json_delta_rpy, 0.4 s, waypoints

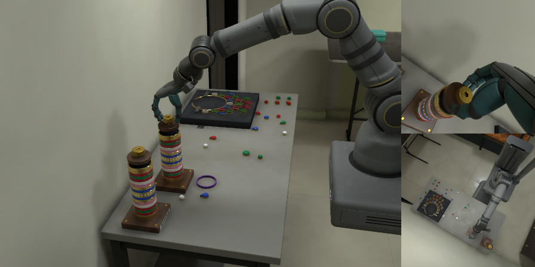R 609 29 214, -1 0 -100, 99 -16 -1, 38, tips 13 14 105, 18 65 106, 3 65 105. Base. Camera 262 980 709, 23 -85 -48, -97 -24 -4

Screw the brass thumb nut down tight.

{"arm": {"position": {"x": 0.2, "y": -2.0, "z": 1.6}, "rotation": {"roll": 0.3, "pitch": -0.5, "yaw": 56.3}, "grip": 0.48, "thumb": {"thumb_x": -1.0, "thumb_y": -0.1, "thumb_z": 0.0}, "index": {"index_x": 0.0, "index_y": 0.1, "index_z": 0.0}, "middle": {"middle_x": 0.3, "middle_y": 0.1, "middle_z": 0.0}}}
